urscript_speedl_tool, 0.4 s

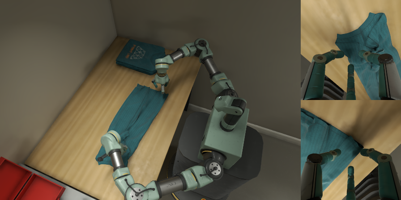R 47 1191 870, 0 100 0, 92 0 -39, 56, tips 0 -36 146, 31 18 147, -31 18 147. L -213 1183 386, 0 100 0, -92 0 38, 41, tips 0 31 145, 24 -14 145, -24 -14 145. Base. Camera 1297, -2 84 54, 100 3 0

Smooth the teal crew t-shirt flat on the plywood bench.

speedl(in_tool([-0.003, 0.042, 0.082, 0.00, 0.00, 0.02]), a=5) # right
rq_move(154) # right
set_thumb([0.000, 0.000, 0.000]) # right
set_index([0.000, 0.000, 0.000]) # right
set_middle([0.000, 0.000, 0.000]) # right
speedl(in_tool([0.009, -0.059, 0.090, -0.01, 0.00, 0.02]), a=5) # left
rq_move(154) # left
set_thumb([0.000, 0.000, 0.000]) # left
set_index([0.000, 0.000, 0.000]) # left
set_middle([0.000, 0.000, 0.000]) # left
set_base([0.000, 0.000, 0.000])
